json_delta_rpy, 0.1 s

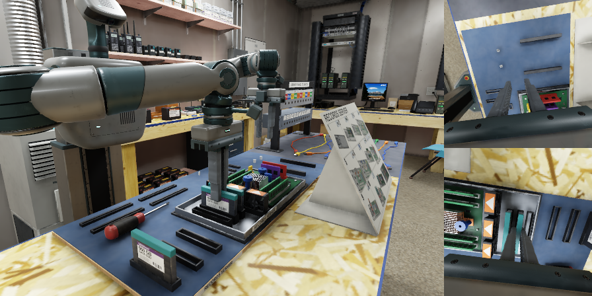R 632 -43 73, 0 0 -100, 6 -100 0, 10. L 518 356 138, 0 0 -100, 100 6 0, 33. Camera 993 -475 325, -61 75 -24, 78 63 0

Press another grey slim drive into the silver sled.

{"right": {"position": {"x": -0.3, "y": 0.0, "z": 0.2}, "grip": 0.00}, "left": {"position": {"x": 0.0, "y": -0.1, "z": 0.0}}}
